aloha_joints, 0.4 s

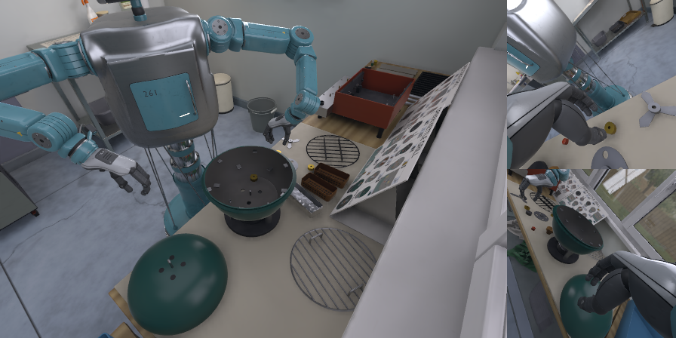R joints 105 54 -108 113 88 -35 3, 479 -139 1002, 6 8 -99, 54 84 10, 33, tips 15 23 124, 23 71 125, 7 71 125. L joints 48 78 -68 104 110 -83 -117, 284 374 863, 1 0 -100, 71 71 0, 38, tips 15 -20 125, 24 -73 126, 6 -73 125. Torso joints 325. Base. Camera 1033 8 1492, -69 23 -68, 37 93 -5
[0.844, 1.367, -1.178, 1.823, 1.914, -1.444, -2.040, 0.39, 0.015, -0.020, 0.125, 0.024, -0.073, 0.126, 0.006, -0.073, 0.125, 1.834, 0.941, -1.891, 1.979, 1.542, -0.609, 0.045, 0.34, 0.015, 0.023, 0.124, 0.023, 0.071, 0.125, 0.007, 0.071, 0.125, 0.325, 0.000, 0.000, 0.000]

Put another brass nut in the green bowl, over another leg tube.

[0.829, 1.347, -1.186, 1.796, 1.898, -1.427, -2.054, 0.39, 0.015, -0.020, 0.125, 0.024, -0.073, 0.126, 0.006, -0.073, 0.125, 1.834, 0.941, -1.891, 1.979, 1.542, -0.609, 0.045, 0.34, 0.015, 0.023, 0.124, 0.023, 0.071, 0.125, 0.007, 0.071, 0.125, 0.325, 0.000, 0.000, 0.000]
